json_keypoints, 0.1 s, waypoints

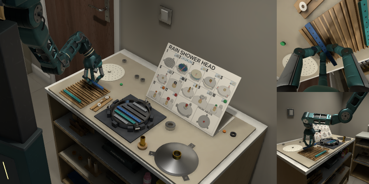R 504 -9 71, 0 0 -100, -16 99 0, 15, tips 0 -14 152, 17 10 153, -11 6 152. Base. Camera -820 -784 1171, 74 29 -61, 39 -92 3
{"arm": {"points": [503.9, -9.5, 190.8, 506.5, -26.4, 70.7, 501.1, 7.9, 70.8], "thumb": [0.0, -14.4, 151.5], "index": [17.0, 9.8, 152.9], "middle": [-11.1, 6.4, 152.1]}, "base": [0.0, 0.0, 0.000]}

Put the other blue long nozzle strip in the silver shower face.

{"arm": {"points": [496.6, -28.2, 200.2, 497.9, -38.1, 80.2, 494.7, -17.6, 80.3], "thumb": [0.0, -13.7, 151.7], "index": [11.7, 7.2, 151.1], "middle": [-8.0, 4.9, 150.5]}}
